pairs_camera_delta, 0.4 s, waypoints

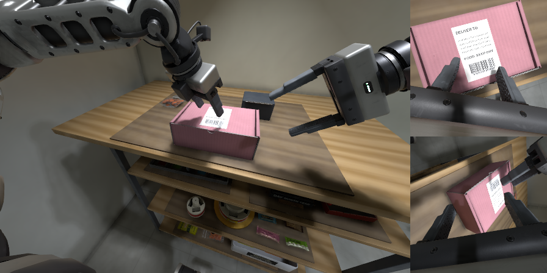R 165 -47 277, -72 34 61, -59 -76 -27, 82. L 10 -78 362, 37 44 82, 71 44 -55, 61. Base. Camera 294, 0 -79 -61

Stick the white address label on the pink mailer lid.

R: position x=+0 y=+0 z=+0 rotation rx=+0.0 ry=+0.3 rz=-0.4 | L: position x=-87 y=-44 z=-23 rotation rx=-0.1 ry=+0.0 rz=+0.0 grip=+29 | base forward=+0 left=+0 turn_left=+0.0
